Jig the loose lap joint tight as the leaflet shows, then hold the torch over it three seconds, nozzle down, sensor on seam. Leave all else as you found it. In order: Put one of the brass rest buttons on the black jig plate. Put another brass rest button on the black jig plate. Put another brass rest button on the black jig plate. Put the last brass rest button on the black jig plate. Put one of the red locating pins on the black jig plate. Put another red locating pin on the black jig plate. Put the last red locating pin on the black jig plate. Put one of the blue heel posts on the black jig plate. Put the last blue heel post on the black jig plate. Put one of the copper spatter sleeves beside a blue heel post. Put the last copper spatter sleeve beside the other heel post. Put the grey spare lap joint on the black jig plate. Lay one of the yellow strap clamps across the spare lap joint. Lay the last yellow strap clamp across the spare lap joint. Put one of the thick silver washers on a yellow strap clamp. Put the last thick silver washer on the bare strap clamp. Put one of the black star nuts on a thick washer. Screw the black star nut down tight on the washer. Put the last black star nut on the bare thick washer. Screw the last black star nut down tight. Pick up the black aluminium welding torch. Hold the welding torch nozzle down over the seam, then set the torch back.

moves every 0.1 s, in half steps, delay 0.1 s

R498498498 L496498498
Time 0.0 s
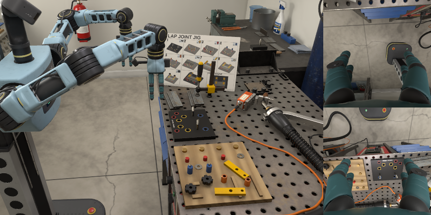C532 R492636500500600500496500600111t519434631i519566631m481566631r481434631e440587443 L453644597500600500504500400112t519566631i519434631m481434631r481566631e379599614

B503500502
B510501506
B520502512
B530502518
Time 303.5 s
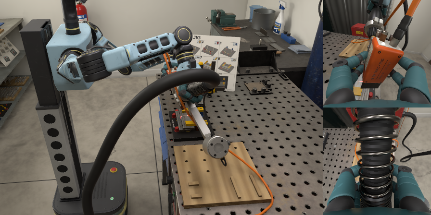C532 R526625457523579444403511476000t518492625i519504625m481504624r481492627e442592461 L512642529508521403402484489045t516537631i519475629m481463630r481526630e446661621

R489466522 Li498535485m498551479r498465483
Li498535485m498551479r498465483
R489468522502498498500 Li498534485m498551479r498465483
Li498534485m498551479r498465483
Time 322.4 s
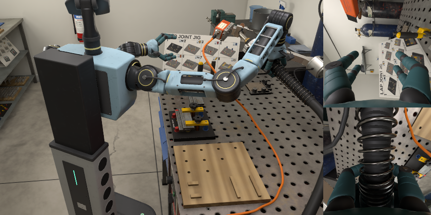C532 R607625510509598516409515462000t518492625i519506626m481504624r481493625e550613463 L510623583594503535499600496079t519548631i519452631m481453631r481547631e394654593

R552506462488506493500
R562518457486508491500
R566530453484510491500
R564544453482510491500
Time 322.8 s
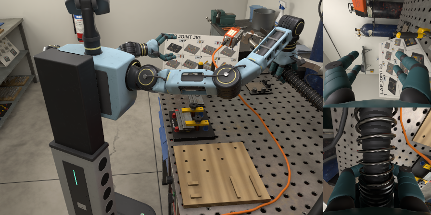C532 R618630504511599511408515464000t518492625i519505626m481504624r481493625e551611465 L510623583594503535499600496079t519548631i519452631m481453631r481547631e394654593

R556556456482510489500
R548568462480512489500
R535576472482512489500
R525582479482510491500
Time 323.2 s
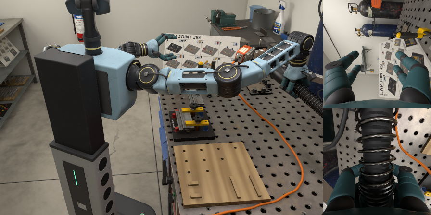C532 R630645497515599502406515469000t518492625i519505626m481504624r481493625e551611468 L510623582594503535499600496079t519548631i519452631m481453631r481547631e394654593

R513580485482510491500
R505576488484508493500
R496562492488508493500
R492550494492506496500
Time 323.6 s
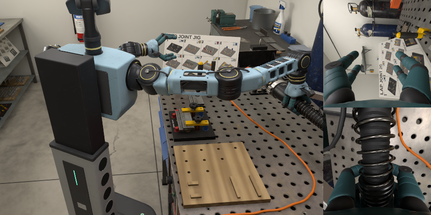C532 R634663494518598492405515473000t518492625i519505626m481504625r481494625e552614468 L510623583594503535499600496079t519548631i519452631m481453631r481547631e394654593

R490532498494506496500
R488518497
R488498499
hold
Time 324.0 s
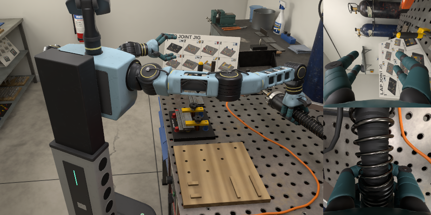C532 R635673494519597488405515474000t518492625i519504625m481505625r481494625e552616469 L510623583594503535499600496079t519548631i519452631m481453631r481547631e394654593

hold
hold
hold
hold
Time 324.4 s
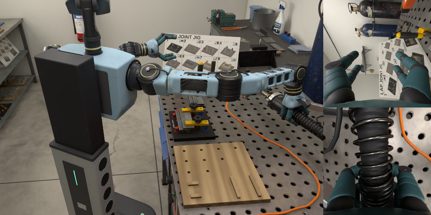C532 R635674494519597488405516474000t518492625i519504625m481505625r481494625e552616469 L510623583594503535499600496079t519548631i519452631m481453631r481547631e394654593

hold
hold
R486492499500506500500
R486512497498510500500
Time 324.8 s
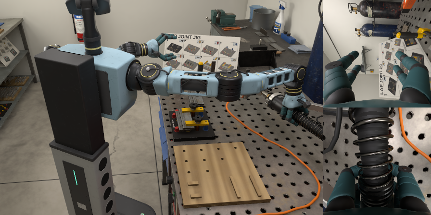C532 R635674494519597488405516474000t518492625i519504625m481505625r481494625e552616469 L510623583594503535499600496079t519548631i519452631m481453631r481547631e394654593

R486528495498512498500
R488534495498512498500
R488532497
R488528497
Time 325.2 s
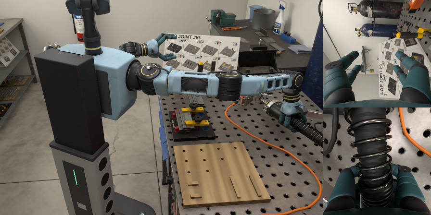C532 R635683493519597485404515478000t518491626i519503624m481506625r481494625e552617470 L510623583594503535499600496079t519548631i519452631m481453631r481547631e394654593

R488516499
R490520500t500509496i500486491m500484490r500513492
Rt500503499i500495497m500494497r500504498
Rt500499500i500501500m500501500r500499500
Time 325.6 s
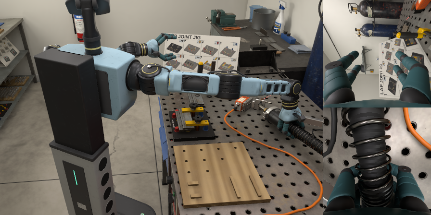C532 R635691493519597485403515479000t518490626i519503624m481506625r481494625e553619473 L510623583594503535499600496079t519548631i519452631m481453631r481547631e394654593

Rt500498500i500503500m500503500r500497500
Rt500496500i500504500m500504500r500495500
Rt500480503i500524504m500521503r500478504
Rt501465502i500541503m500536502r500461504
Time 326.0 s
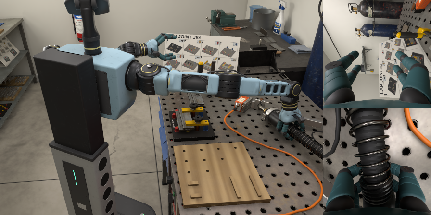C532 R635691493519597485403516480011t518483628i519511627m481515628r481488626e553619474 L510623583594502535499600496079t519548631i519452631m481453631r481547631e394654593

Rt501463500i500544500m500538500r500458501
Rt501482500i500530498m500529498r500478501
Rt500500501i500506500m500506500r500496500
Rt500507501i500494501m500495501r500504501
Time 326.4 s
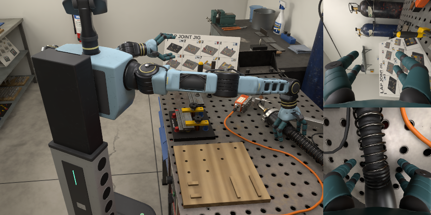C532 R634689493519597485403516480089t519448630i519553629m481554629r481450630e553619474 L509622583594502535499600496079t519548631i519452631m481453631r481547631e395654593

R494496496i500492502m500490502r500504501
R494494496m500490502
R496492498m500493502
Rm500496501
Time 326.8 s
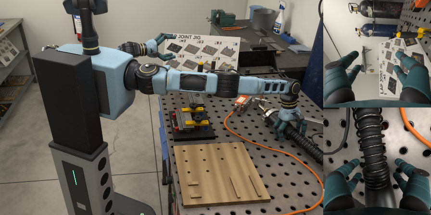C532 R634689493519597485403516480075t519454631i519546631m481545631r481455631e553619474 L509622583594502535499600496079t519548631i519452631m481453631r481547631e395654593

R496492500m500501500
hold
hold
hold
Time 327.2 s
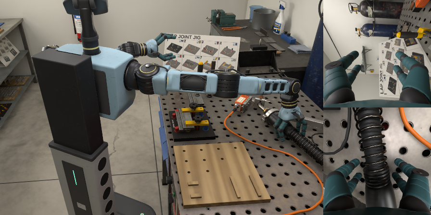C532 R634689493519597485403516480074t519454631i519545631m481544631r481455631e553619473 L509622583594502535499600496079t519548631i519452631m481453631r481547631e395654593

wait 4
R494494498
hold
hold
hold
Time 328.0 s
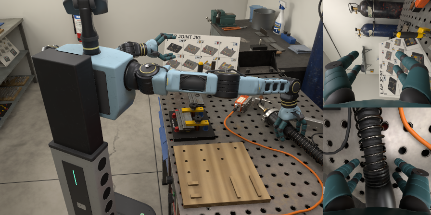C532 R633688493519597485403516480074t519454631i519545631m481545631r481455631e553619473 L509622583594502535499600496079t519548631i519452631m481453631r481547631e395654593

R496476498
R496452500
R496420500
R492398500
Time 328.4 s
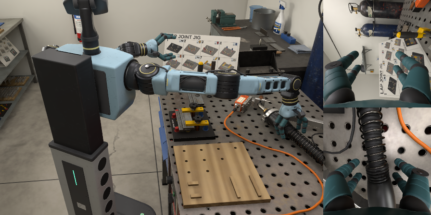C532 R633684493519597485403516480074t519454631i519545631m481545631r481455631e553618472 L509622583594502535499600496079t519548631i519452631m481453631r481547631e395654593

R482382499498494500500
R470378501498490500500
R452392504498486500500
R438412505500488500500
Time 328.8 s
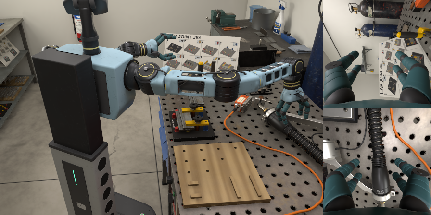C532 R631665493520597486404516477074t519454631i519545631m481545631r481455631e552616467 L509622583594502535499600496079t519548631i519452631m481453631r481547631e395654593

R440444503500490500500
R450472502498494502500
R466490500
hold
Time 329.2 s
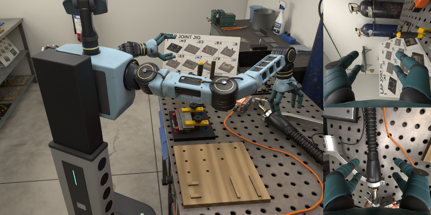C532 R622656494521597487406517471074t519454631i519545631m481545631r481455631e549620459 L509622583594502535499600496079t519548631i519452631m481453631r481547631e395654593

hold
hold
R496498500
hold
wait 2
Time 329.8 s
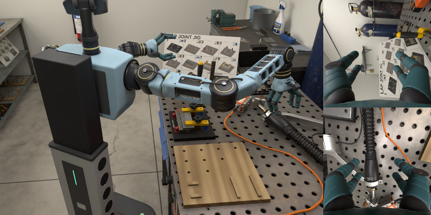C532 R620656494520597486406515471074t519454631i519545631m481545631r481455631e548620458 L509622583594502535499600496079t519548631i519452631m481453631r481547631e395654593

R498500500
hold
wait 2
B500501500
B500510500
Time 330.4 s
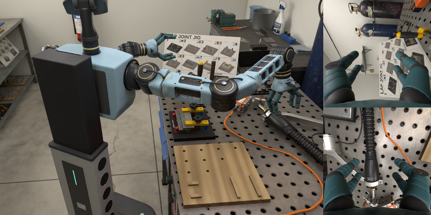C532 R621656494520597486406515471074t519454631i519545631m481545631r481455631e549620459 L509622583594502535499600496079t519548631i519452631m481453631r481547631e395654593

B499525500
B498538499
B498543499
B499540500
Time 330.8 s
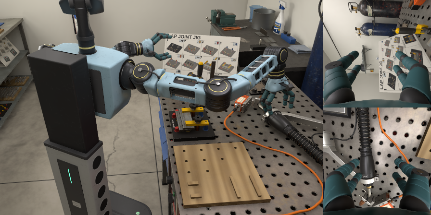C532 R613657498520597486405515471074t519454631i519545631m481545631r481455631e540620462 L501623586594503535499600496079t519548631i519452631m481453631r481547631e386654596

B499528500
B500512500
hold
hold
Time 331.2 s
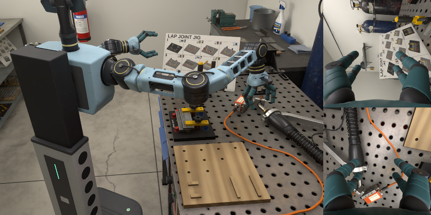C532 R599655503521597486406516471074t519454631i519545631m481545631r481455631e528620467 L487622592594502535500600496079t519548631i519452631m481453631r481547631e375654601

hold
hold
hold
hold
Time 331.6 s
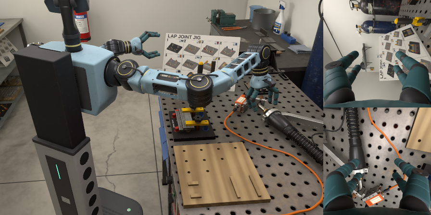C532 R601656502520597486405515471074t519454631i519545631m481545631r481455631e529620467 L490622591594502535499600496079t519548631i519452631m481453631r481547631e375654601

hold
hold
hold
hold
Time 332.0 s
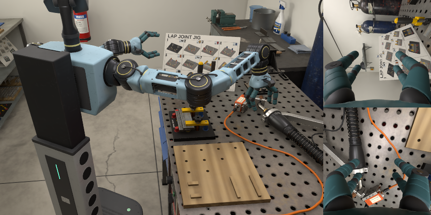C532 R601656503520597486405515471074t519454631i519545631m481545631r481455631e529620467 L490622591594502535499600496079t519548631i519452631m481453631r481547631e375654601

hold
hold
hold
hold
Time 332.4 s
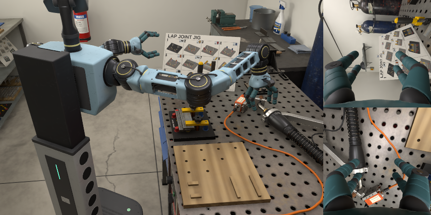C532 R601656503520597486405516471074t519454631i519545631m481545631r481455631e529620467 L489622591594502535499600496079t519548631i519452631m481453631r481547631e375654601

hold
hold
hold
hold
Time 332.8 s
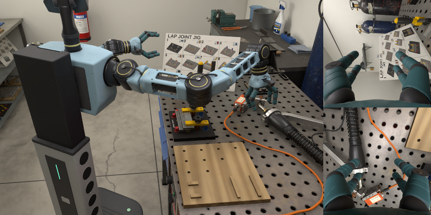C532 R601656503520597486405515471074t519454631i519545631m481545631r481455631e529620467 L489622591594502535499600496079t519548631i519452631m481453631r481547631e375654601

hold
hold
hold
hold
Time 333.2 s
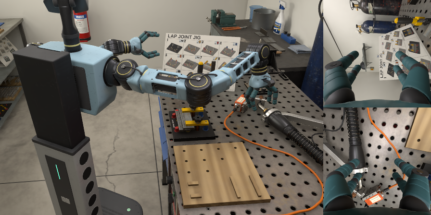C532 R601656503520597486405515471074t519454631i519545631m481545631r481455631e529620467 L489622591594502535499600496079t519548631i519452631m481453631r481547631e375654601

done
